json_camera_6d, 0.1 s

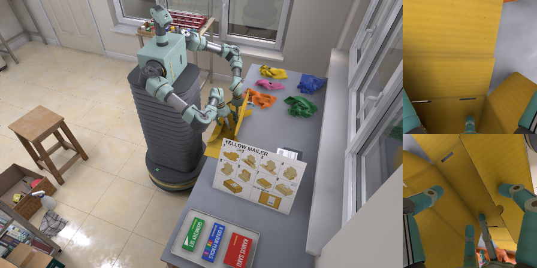R 173 -66 1686, 35 71 61, -12 -61 78, 93, tips 0 -53 146, 50 28 146, -46 26 147. L 270 -157 1850, 20 62 76, 95 -32 1, 142, tips 0 109 127, 96 -56 128, -97 -56 127. Base. Camera 2036, -3 -67 -75
{"right": {"position": [0.173, -0.066, 1.686], "rotation": [-0.928, 0.350, 0.131, -0.120, -0.612, 0.781], "gripper": 0.093, "thumb": [0.000, -0.053, 0.146], "index": [0.050, 0.028, 0.146], "middle": [-0.046, 0.026, 0.147]}, "left": {"position": [0.270, -0.157, 1.850], "rotation": [-0.249, -0.720, 0.648, 0.948, -0.318, 0.010], "gripper": 0.142, "thumb": [0.000, 0.109, 0.127], "index": [0.096, -0.056, 0.128], "middle": [-0.097, -0.056, 0.127]}, "base": [0.000, 0.000, 0.000]}

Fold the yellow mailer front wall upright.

{"right": {"position": [0.188, -0.050, 1.692], "rotation": [-0.924, 0.357, 0.140, -0.115, -0.606, 0.787], "gripper": 0.080, "thumb": [0.000, -0.054, 0.146], "index": [0.036, 0.022, 0.146], "middle": [-0.046, 0.027, 0.147]}, "left": {"position": [0.268, -0.152, 1.860], "rotation": [-0.247, -0.732, 0.635, 0.942, -0.334, -0.019], "gripper": 0.142, "thumb": [0.000, 0.109, 0.127], "index": [0.088, -0.056, 0.133], "middle": [-0.089, -0.058, 0.131]}, "base": [0.000, 0.000, 0.000]}
